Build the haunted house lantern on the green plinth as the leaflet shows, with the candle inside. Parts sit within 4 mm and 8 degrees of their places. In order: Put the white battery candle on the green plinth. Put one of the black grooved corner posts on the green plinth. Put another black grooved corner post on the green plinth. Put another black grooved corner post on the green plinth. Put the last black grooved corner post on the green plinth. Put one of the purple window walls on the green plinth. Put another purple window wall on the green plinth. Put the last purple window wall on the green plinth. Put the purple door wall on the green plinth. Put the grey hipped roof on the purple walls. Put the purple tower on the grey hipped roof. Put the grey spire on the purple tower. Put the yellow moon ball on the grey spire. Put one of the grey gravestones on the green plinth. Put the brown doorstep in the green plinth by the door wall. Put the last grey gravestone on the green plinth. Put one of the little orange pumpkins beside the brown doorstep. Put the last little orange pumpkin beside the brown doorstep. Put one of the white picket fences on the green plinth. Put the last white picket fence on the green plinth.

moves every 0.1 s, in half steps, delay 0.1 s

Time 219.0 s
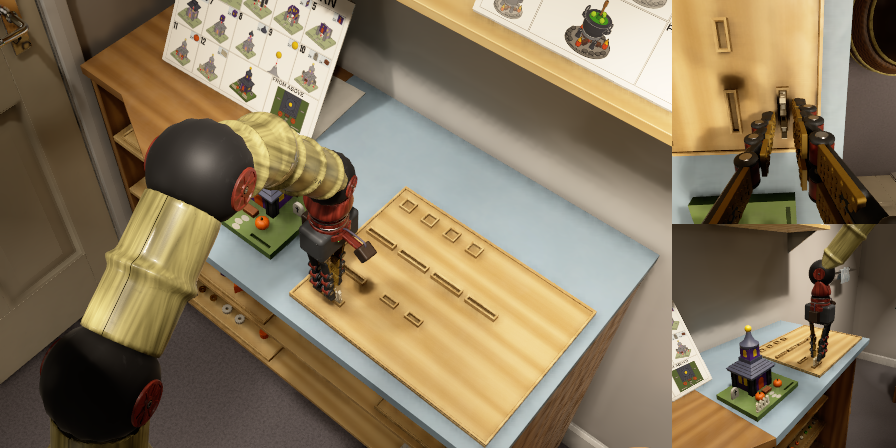C553 R497810454500600499432500426018e465663391

hold
hold
hold
hold
hold
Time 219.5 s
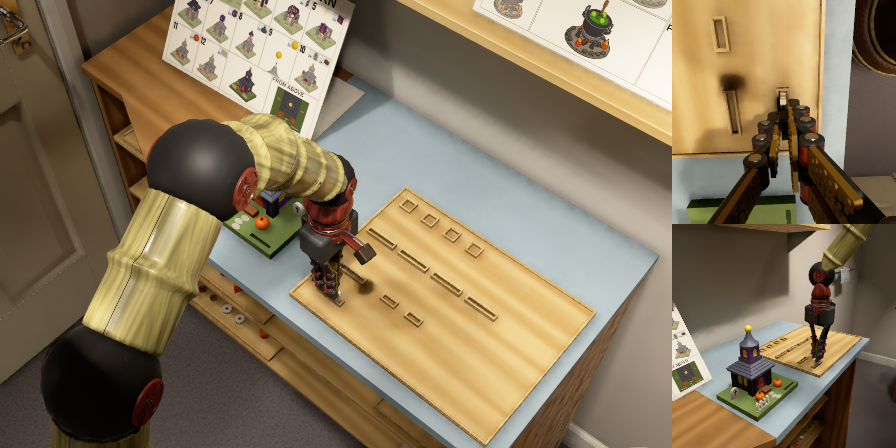C553 R497811454500600500432500426006e465663391

hold
R499482498
R496466500
R481456512
R464460525
